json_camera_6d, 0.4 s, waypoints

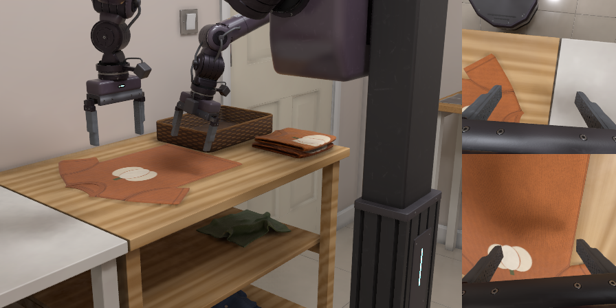R -111 -41 1617, -25 93 26, 77 36 -52, 110. L -244 -43 1260, 1 96 29, -66 22 -72, 110. Base. Camera 1341, -1 -96 -29
{"right": {"position": [-0.111, -0.041, 1.617], "rotation": [0.581, -0.073, 0.811, 0.774, 0.357, -0.522], "gripper": 0.110}, "left": {"position": [-0.244, -0.043, 1.260], "rotation": [0.752, 0.182, -0.634, -0.659, 0.222, -0.718], "gripper": 0.110}, "base": [0.000, 0.000, 0.000]}

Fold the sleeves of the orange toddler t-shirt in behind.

{"right": {"position": [-0.035, -0.088, 1.686], "rotation": [0.679, -0.213, 0.703, 0.734, 0.187, -0.653], "gripper": 0.110}, "left": {"position": [-0.248, -0.043, 1.256], "rotation": [0.755, 0.183, -0.630, -0.656, 0.221, -0.722], "gripper": 0.110}, "base": [0.000, 0.000, 0.000]}
